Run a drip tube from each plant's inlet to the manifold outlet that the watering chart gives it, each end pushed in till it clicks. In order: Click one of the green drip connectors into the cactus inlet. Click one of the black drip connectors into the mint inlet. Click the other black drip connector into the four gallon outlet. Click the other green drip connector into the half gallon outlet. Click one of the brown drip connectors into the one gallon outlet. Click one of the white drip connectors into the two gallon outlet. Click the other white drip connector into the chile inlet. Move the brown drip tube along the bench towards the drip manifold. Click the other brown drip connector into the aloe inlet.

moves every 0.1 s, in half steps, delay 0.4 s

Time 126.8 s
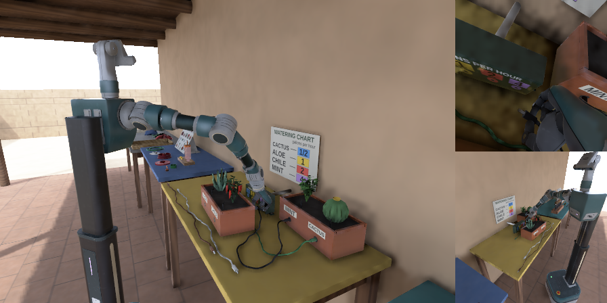C513 R535647537464593504592535514002t519534606i519556607m507545563r490543556l478541551e491533486

R492500506496526498500
R492500506496524498500
R492498503496524498500
R492498503496526498500e503502518
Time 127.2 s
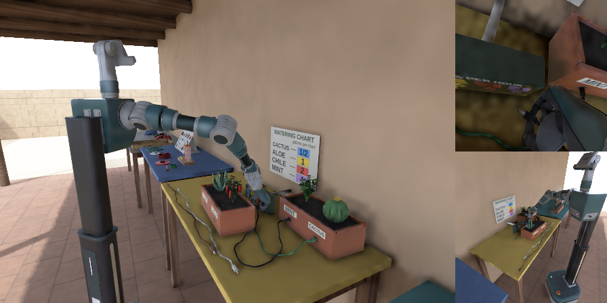C513 R534647539465593509593535496002t518534606i519556607m507545563r490543556l478541551e491534488

R492500503495526496500
R494500505496522495500
R492500503496520495500
R494498505498518497500
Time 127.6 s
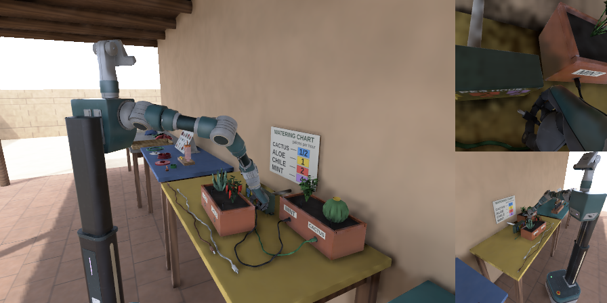C513 R533648541469594512592533478002t518534606i519556607m507545563r490543556l478541551e492535490

R494498505498518497500
R495500504496518495500
R495500504498520494500
R494500505498520494500
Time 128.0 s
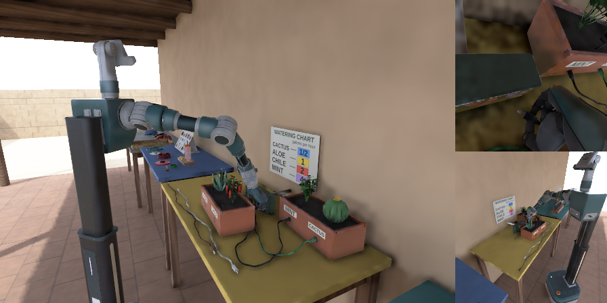C513 R533648542474595514588530462002t518534606i519556607m507545563r490543556l478541551e492535493

R492500503496518495500
R492500503496518495500
R495500504496520495500
R494500505496520495500
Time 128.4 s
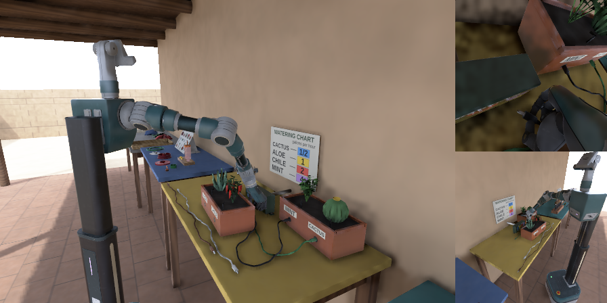C513 R533648543480597516583526450002t518534606i519556607m507545563r490543556l478541551e492536495

R494500505495518496500
R494500505495518496500
R494500505498518497500
R494500505498520497500
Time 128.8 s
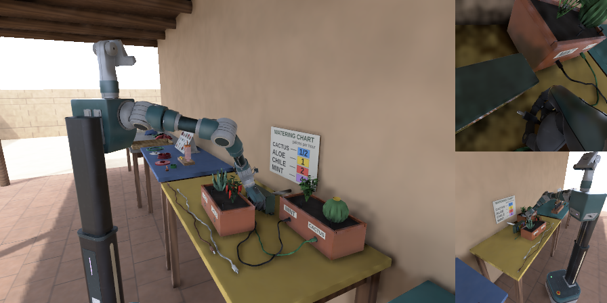C513 R532649544485598516576522439002t517534606i519556607m507545563r490543556l478541551e492538497

R494500502495520496500
R494500505495520496500
R494500505495518496500
R495500504495518496500
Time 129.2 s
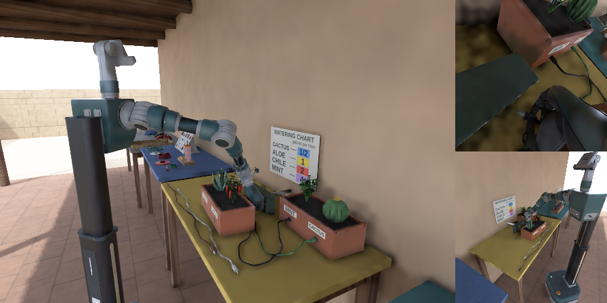C513 R531649545490598515568518429002t517534606i519556607m507545563r490543556l478541551e492540501

R494500505495518496500
R495500504495520496500
R496500505496520498500
R495500504496516498500
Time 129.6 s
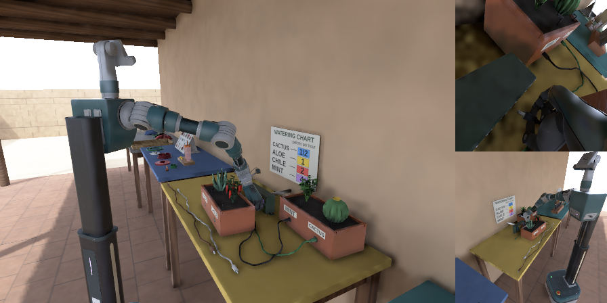C513 R531649546494599513558514420002t517534606i519556607m507545563r490543556l478541551e491542504

R495500504496512498500
R496498501499508498500
hold
hold
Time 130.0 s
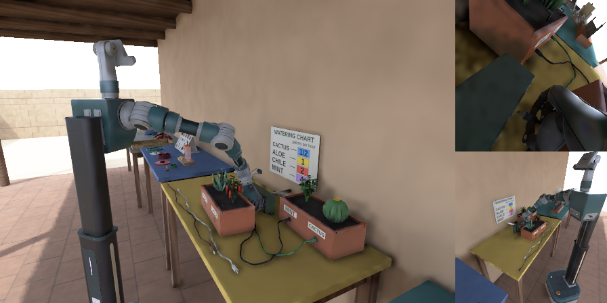C513 R531650547498599510546510412002t517534606i519556607m507545563r490543556l478541551e491544509

hold
hold
hold
R499500498
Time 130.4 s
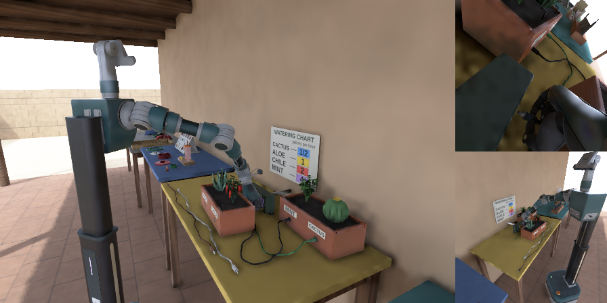C513 R530650548499600509542509410002t517534606i519556607m507545563r490543556l478541551e490545510

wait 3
R511494502
R522492503
R524494505
R514498505
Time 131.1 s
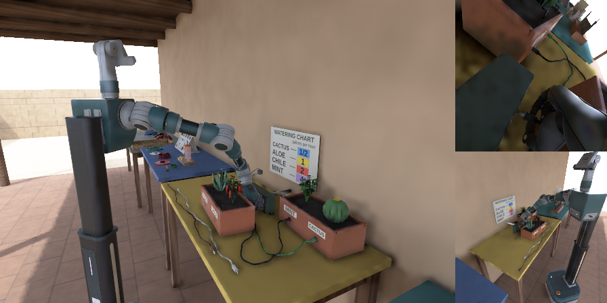C513 R531650548499600509542509410002t517534606i519556607m507545563r490543556l478541551e490545510

R506500501
R500504497500500497500
R497502502
R495496506
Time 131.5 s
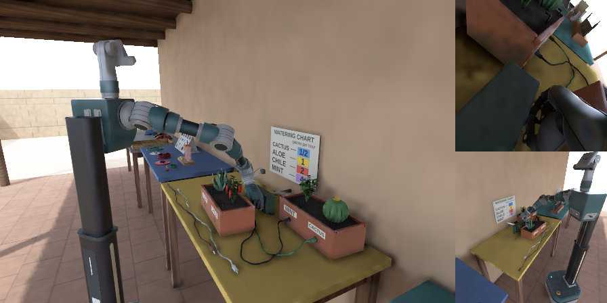C513 R535650548499600509542509410002t517534606i519556607m507545563r490543556l478541551e490546512

R496488505
R498486501
R499494496
R501502494
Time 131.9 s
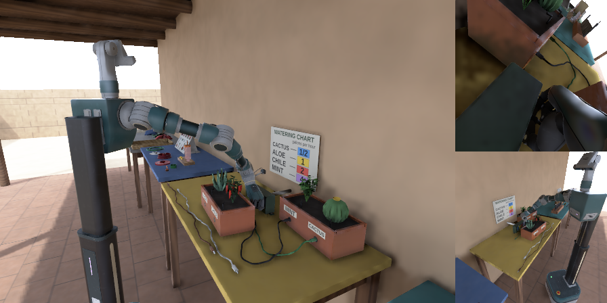C513 R535650549500600509542508410002t517534606i519557607m507545563r490543556l478541551e490547513

R500506497
R498506501
R497502502
R498494501
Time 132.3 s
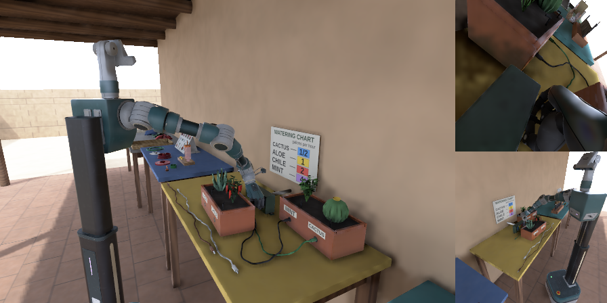C513 R536649548500600509542508410002t517534606i519556607m507545563r490543556l478541551e490546512

hold
hold
hold
R499498506500504500500t504515492
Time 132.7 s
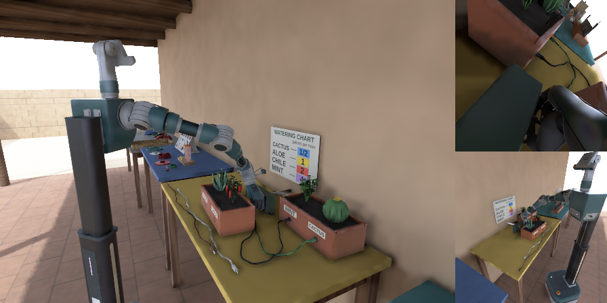C513 R536650549500600509542508410002t516534606i519556607m507545563r490543556l478541551e490547513

R500498507500508500500
R503498508
R506496508500504500500
R508496507
R508496507500504500500
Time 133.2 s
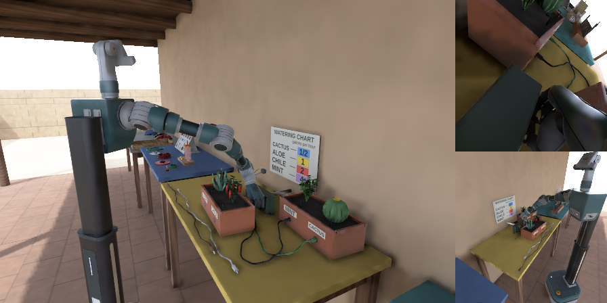C513 R536650549500600509542508409002t516534606i519557607m507545563r490543556l478541551e490547513

R506498505
hold
hold
hold
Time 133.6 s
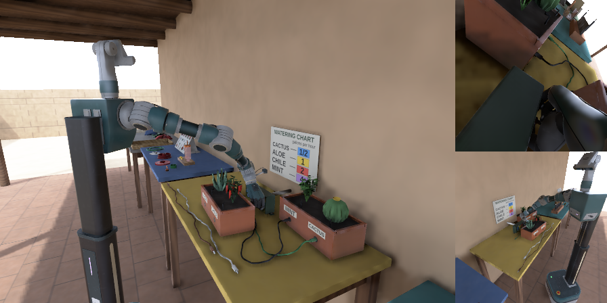C513 R537650550500600509538508408002t517534606i519557607m507545563r490543556l478541551e489548515

R508496504498500507500
R509494506496500511500
R509496506500494503500
R509498506504488492500
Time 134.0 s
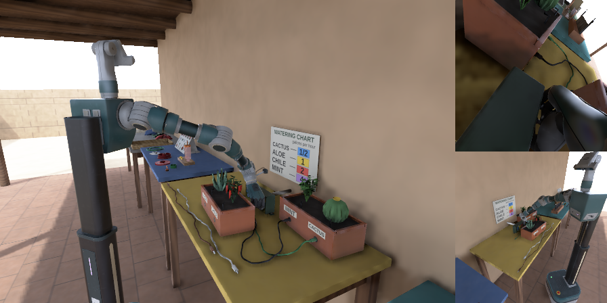C513 R537650550500600509537508408002t516535606i519557607m507545563r490543556l478541551e489548516

R508500504508496484500
R508500507510510483500
R507498510504518495500t506516492
R507496510498518507500
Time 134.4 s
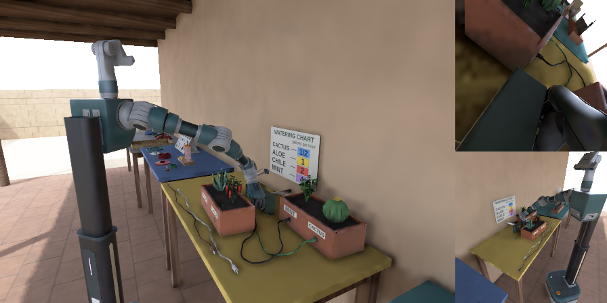C513 R537649550496600507538508408001t516535606i519557607m507545563r490543556l478541551e488549518

R509496508494506512500
R510496507494494512500t504516491i503484491
R509496506499490506500
R509496506503494498500
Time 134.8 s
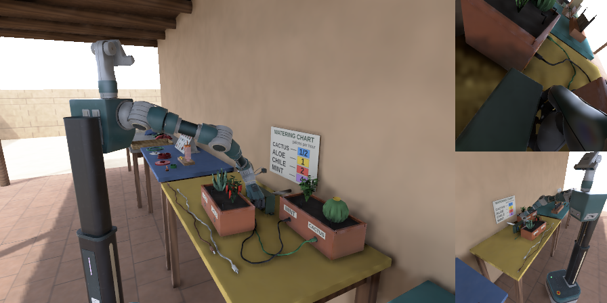C513 R537650550506599511535509407001t516535606i519557607m507545563r490543556l478541551e489548515

hold
hold
hold
R500498503500498500500
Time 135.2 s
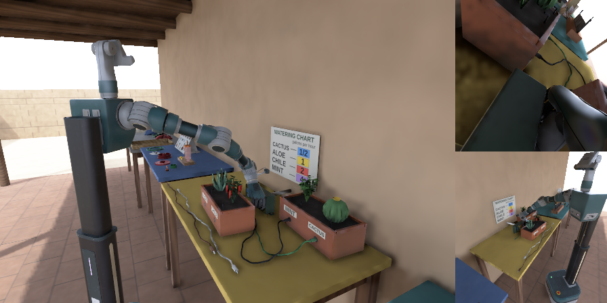C513 R538649550499600508535508407001t515535605i519557608m507545563r490543556l478541551e488549518

R496498501500496500500
R493498498500494500500
R490498497500494500500
hold
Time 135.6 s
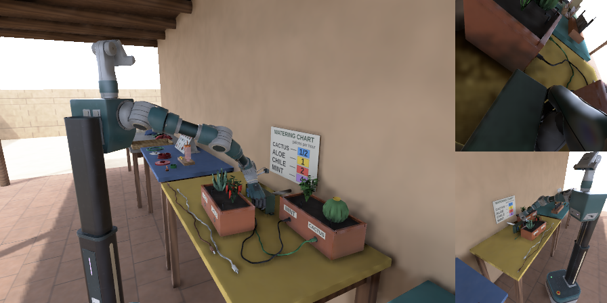C513 R538650550500600509536508407001t515535605i519557608m507545563r490543556l478541551e488549517

hold
Rt502515492i503483489
hold
Rt501511495i502487492
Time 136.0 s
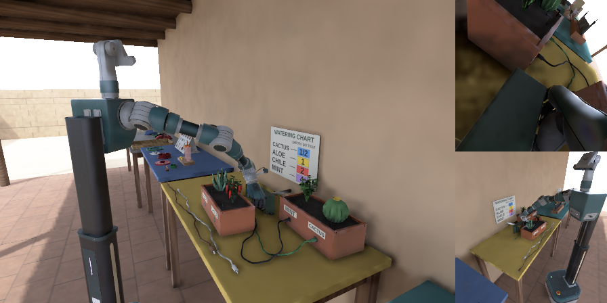C513 R538650550500600509539508408001t517535605i519557608m507545563r490543556l478541551e489548516

Rt500504498i501495498
R493498498t500499500i501500500
Rt500499500i500501500
Rt500498500i500501500
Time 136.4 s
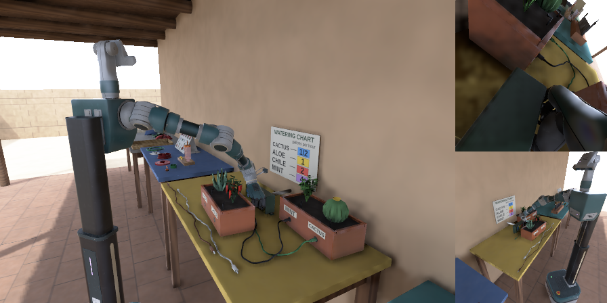C513 R538650550500600509539508408001t518535605i519557608m507545563r490543556l478541551e489547515

Rt500497500i500502500
Rt499494500i499506499m500499502r500499501l500499501
Rt499493502i498508499m500499505r500497503l501498503
Rt500497500i499505499m500499506r500498506l501498505
Rm500500506r500499504
Rt500501500i500499500m500500506r500500503
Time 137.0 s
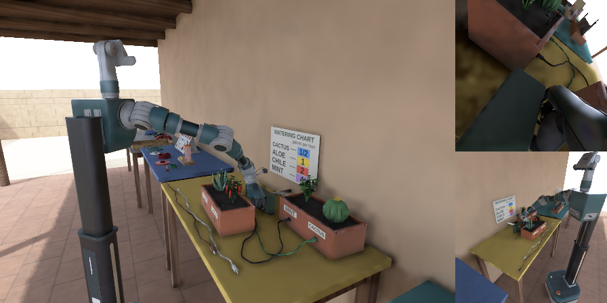C513 R537649550500600509539508408005t518532606i519560609m507545563r490543556l478541551e489547515

Rm500500505r500500502l500500502
Rr500500502
Rr500500502l500500502
R496494498t500497500i499503500r500500502
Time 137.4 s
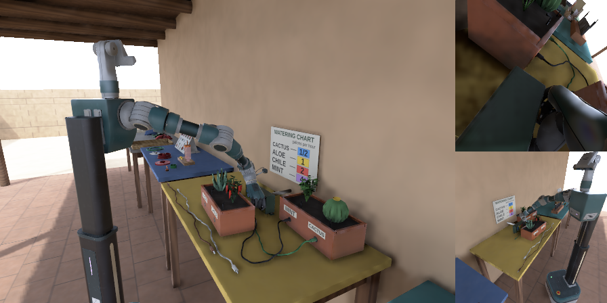C513 R537650550500600509539508408013t517527606i518567607m507544569r490540561l479539555e489547515

R493474498r500500502l500500502
R488450497500498500500t500498500r500500502
R480430503500492500500
R471420512500484500500
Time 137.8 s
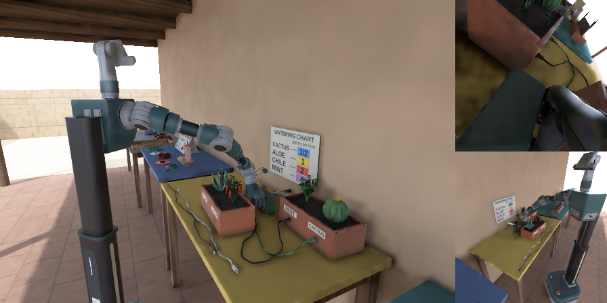C513 R537650550500600509539508408013t517527607i518566608m507544574r490540564l478539558e489547515

R465412526499474498500m500500501l501500500
R459406538499466498500
R456404545499462498500e505460474
R456406545499460498500e504462479
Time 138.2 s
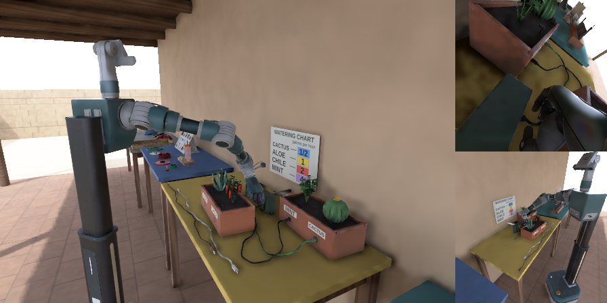C513 R534639550500600509543508410017t517525607i517569608m507544574r490540566l478539559e491542510

R458418547499460498500
R457430550499460498500
R458446557499460498500
R458462561499460498500
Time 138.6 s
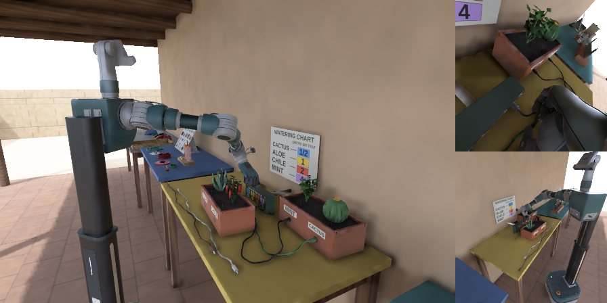C513 R527620558499600508563507423017t517525607i517569608m507544575r490540566l479539559e493533502

R462480566499460498500
R464492569499460498500
R464508575499460498500
R464520575500460497500
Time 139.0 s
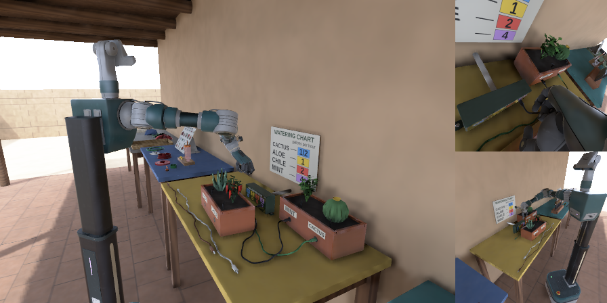C513 R519606569498600507583505444017t517525607i517569608m507544575r490540566l479539559e494528501

R464530572499462498500
R466536568498462497500
R468548557498460497500
R470560543498460497500
